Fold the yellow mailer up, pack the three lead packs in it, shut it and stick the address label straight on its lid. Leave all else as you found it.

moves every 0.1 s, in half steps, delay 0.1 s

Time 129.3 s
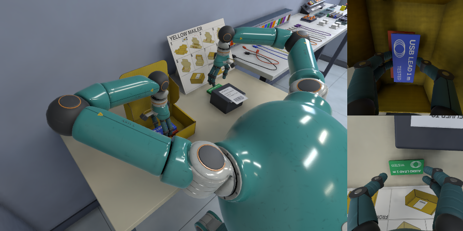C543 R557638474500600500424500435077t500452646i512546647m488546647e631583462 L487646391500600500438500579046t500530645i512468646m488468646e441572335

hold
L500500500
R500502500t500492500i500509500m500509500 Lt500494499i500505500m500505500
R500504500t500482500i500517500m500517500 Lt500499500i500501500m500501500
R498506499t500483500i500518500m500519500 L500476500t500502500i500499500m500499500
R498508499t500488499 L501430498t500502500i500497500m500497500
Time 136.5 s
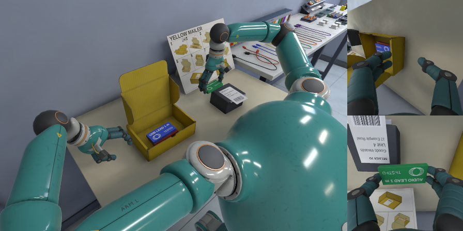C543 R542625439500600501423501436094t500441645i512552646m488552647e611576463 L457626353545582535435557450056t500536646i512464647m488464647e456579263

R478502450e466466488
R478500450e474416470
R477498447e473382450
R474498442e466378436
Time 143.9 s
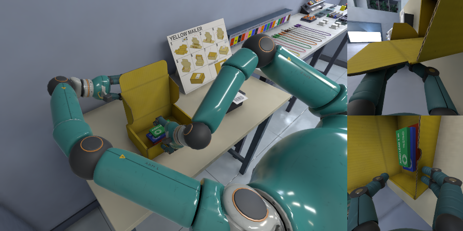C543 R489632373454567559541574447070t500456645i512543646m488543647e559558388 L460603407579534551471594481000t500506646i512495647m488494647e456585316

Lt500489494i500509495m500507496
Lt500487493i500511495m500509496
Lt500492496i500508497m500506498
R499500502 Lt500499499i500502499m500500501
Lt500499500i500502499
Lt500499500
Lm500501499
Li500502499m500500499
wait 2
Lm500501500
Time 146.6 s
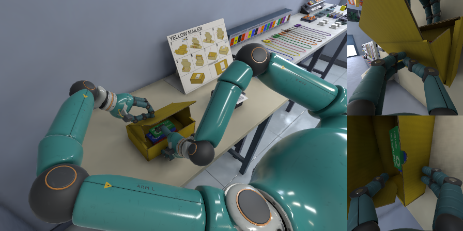C543 R490640372450558564536581454071t500456645i512543646m488543647e555563383 L478616383569564534443577472000t500503645i512495647m488494646e453575291

R561460456466500473500 L503504497
R573470448469500476500e533466531 L503502499
R573476450475500481500e524482525 L501504498
R561452463481500483500e524492536
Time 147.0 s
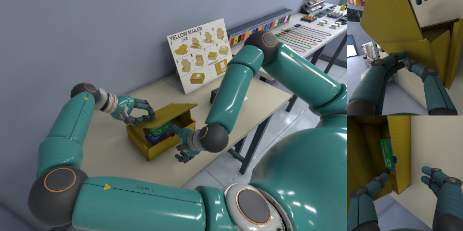C543 R503633363461577550547564439071t500456645i512543646m488543647e561557390 L479617382569564534443577472000t500503645i512495647m488494646e453576290

R551426476481500483500e532484537 L501504498
R544412483482502486500 L503506499
R534424486486502488500 L505514493
R516460492 L508524490
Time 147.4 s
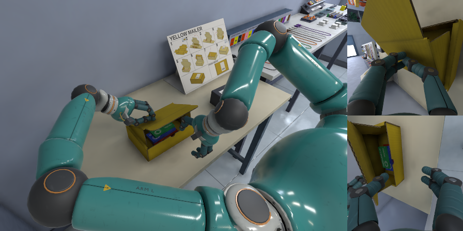C543 R514618357469587539553549431071t500456645i512543646m488543647e568552397 L479618382569564534443577472000t500503645i512495647m488494646e453576290

R503490499 L509534489
R497500501500500500500 L506538490
L505534493t500499499i500504498m500502499
R500500500 L502528494t500498499i500505498m500503499
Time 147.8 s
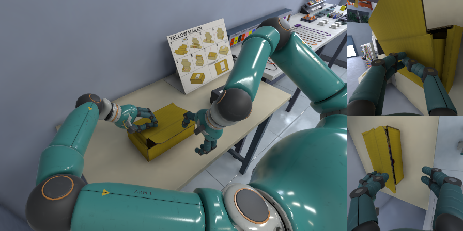C543 R515615356471588537554547430071t500456645i512543646m488543647e570550397 L481625380569564534443577472000t500502645i512495647m488494646e453578288

L502518496t500497498i500506498m500504498
L501510498t500496498i500506498m500505498
Lt500495497i500507497
Li500507497m500505498
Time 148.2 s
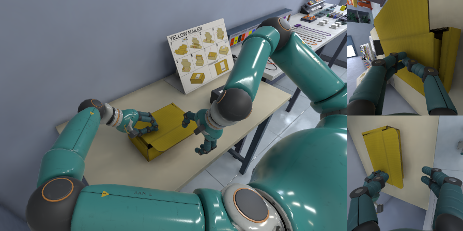C543 R515615356471588537554547430071t500456645i512543646m488543647e570550398 L481628379569564534443577472000t500502644i512496647m488494646e452579287

Lt500498499i500504498m500502499
Lt500501500i500502499m500501500
Lt500500501
Lt500499500i500503499
R491496511t500493500i500507500m500507500 Lt500500499i500502499m500501499
R467482543503498503500t500485500i500515500m500515500 L500502500t500501500
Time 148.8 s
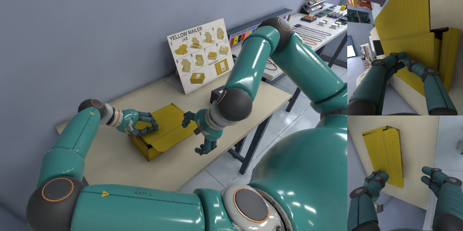C543 R515615356471588537554547430071t500456645i512543646m488543647e570550397 L481628379569564534443577472000t500503645i512495647m488494646e452579287

R450472568507498505500t500478500i500520500m500522500 L502506501t500500499
R445474575508500506500t500482500i500517500m500518500 L503508499
R448486567508500506500i500511500 L503506499t500499500m500501500
R455504557508498508500 L503506499
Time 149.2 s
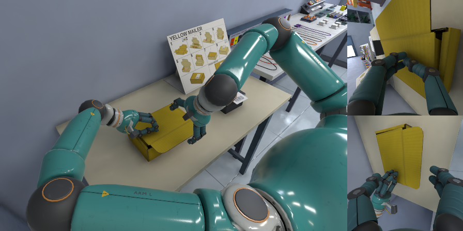C543 R506610369468586540553551433111t500435646i512562647m488564647e572551401 L481629379569564534443577472000t500503644i512496646m488494646e452579287

R465522544508498508500 L503506499500498500500
R477536529 L503506499
R488544514504500502500e490516502 L503506499
R496548505
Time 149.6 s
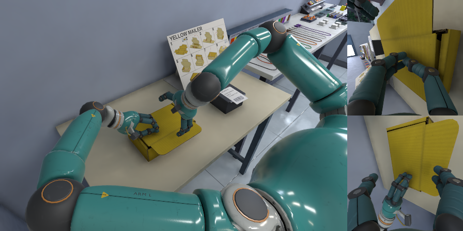C543 R498614379464583544552556436120t500431646i512568647m488568647e572556404 L482630379569564534443577471000t500503644i512495646m488494646e452580287

R501548498
R503546497
R501544498
R499540502
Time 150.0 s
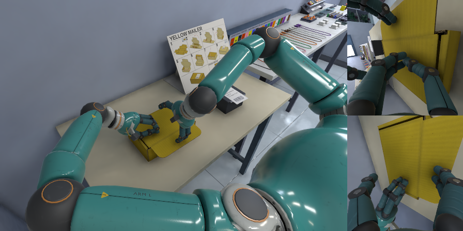C543 R498624379464582545551557436119t500431646i512567647m488567647e569560405 L482631379569564534443577471000t500503645i512495646m488494646e452580287

R496542505m500502500
R495542507m500505499
R495534507m500505499
R498520504m500503499
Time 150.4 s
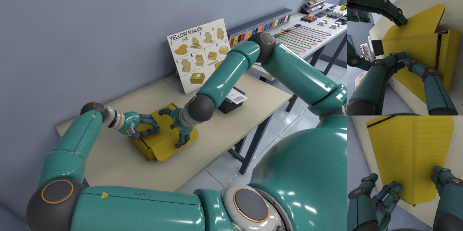C543 R497632380465583544552556436120t500431646i512567647m488567647e568564406 L482631379569564534443577471000t500503645i512495646m488494646e452580287

Ri500501500 Lt500500499
hold
hold
R500478500500500500500m500499500 L483474525
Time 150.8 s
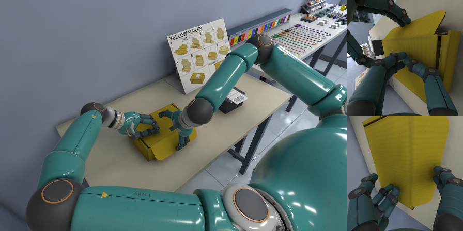C543 R497634380465583544552556436121t500431646i512568647m488570646e567565406 L482631379569564534443577471000t500504644i512495646m488494646e452580287

R503452499498500499500 L468452552t500499500
R501438503493500495500m500498501e518466499 L463456569e508490570
R498438504489500491500i500499500 L462474575
R495444507484500487500 L465496579
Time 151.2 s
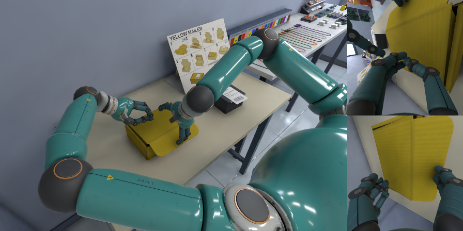C543 R497623380467585541553552433121t500431646i512569647m488569646e569561406 L475623390569564534443577471000t500504644i512496646m488494646e453578297

R492450510477500482500i500499500m500499500 L468516582
R490456513476500479500 L471530579
R489460515474500478500 L477542571
R488466512474500480500 L494562545
